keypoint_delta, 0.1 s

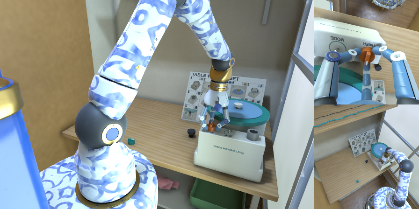R 212 382 688, -4 100 0, -74 -3 68, 29, tips 0 -22 145, 22 10 147, -19 11 146. Base. Camera 569, 0 39 92, 100 0 0

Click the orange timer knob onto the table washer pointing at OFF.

R500499500504500497497499503t500500499i502501499m499501499 B500500500
